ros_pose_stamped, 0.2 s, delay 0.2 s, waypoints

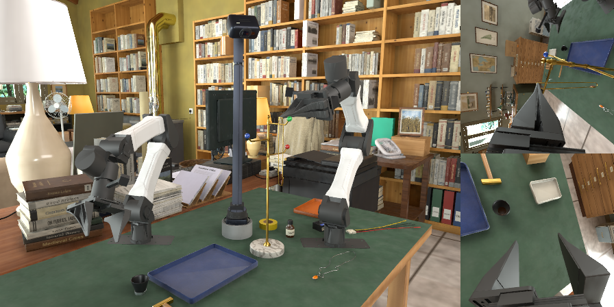R 319 -309 127, 59 -1 -81, 62 -64 45, 75. L 150 131 397, 57 -73 -37, -26 27 -93, 0. Camera 1109 42 466, -98 -6 -18, -6 100 -1
right_pose: {position: {x: 0.3189, y: -0.3087, z: 0.1269}, orientation: {x: 0.863, y: 0.400, z: 0.278, w: 0.133}}
right_gripper: {position: 0.0750}
left_pose: {position: {x: 0.1498, y: 0.1311, z: 0.3967}, orientation: {x: -0.281, y: 0.779, z: -0.533, w: 0.171}}
left_gripper: {position: 0.0000}

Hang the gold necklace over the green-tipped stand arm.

right_pose: {position: {x: 0.3189, y: -0.3086, z: 0.1270}, orientation: {x: 0.863, y: 0.400, z: 0.278, w: 0.133}}
left_pose: {position: {x: 0.1498, y: 0.1311, z: 0.3947}, orientation: {x: -0.284, y: 0.777, z: -0.534, w: 0.175}}
left_gripper: {position: 0.0130}
